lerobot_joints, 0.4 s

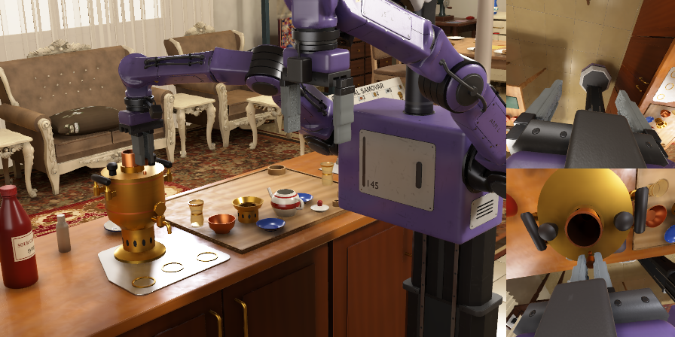R joints 131 -12 -73 92 81 -101 49, 424 -521 1197, 0 0 -100, -100 -2 0, 15. L joints 140 -3 19 25 55 -155 78, 561 170 1409, 0 0 -100, 0 -100 0, 94. Torso joints 827. Base. Camera 1360 912 1684, -64 -71 -29, -74 68 -3
{"right_j1.pos": 130.8, "right_j2.pos": -12.3, "right_j3.pos": -72.9, "right_j4.pos": 92.1, "right_j5.pos": 81.5, "right_j6.pos": -100.8, "right_j7.pos": 48.6, "right_grip.pos": 16, "left_j1.pos": 140.4, "left_j2.pos": -2.6, "left_j3.pos": 19.5, "left_j4.pos": 25.4, "left_j5.pos": 54.7, "left_j6.pos": -155.2, "left_j7.pos": 78.0, "left_grip.pos": 100, "t1.pos": 827.0, "forward.pos": 0.0, "left.pos": 0.0, "turn_left.pos": 0.0}

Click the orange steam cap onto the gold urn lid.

{"right_j1.pos": 129.8, "right_j2.pos": -12.1, "right_j3.pos": -72.3, "right_j4.pos": 92.7, "right_j5.pos": 81.7, "right_j6.pos": -99.1, "right_j7.pos": 47.5, "right_grip.pos": 0, "left_j1.pos": 140.4, "left_j2.pos": -2.6, "left_j3.pos": 19.5, "left_j4.pos": 25.4, "left_j5.pos": 54.8, "left_j6.pos": -155.2, "left_j7.pos": 78.0, "left_grip.pos": 100, "t1.pos": 827.0, "forward.pos": 0.0, "left.pos": 0.0, "turn_left.pos": 0.0}
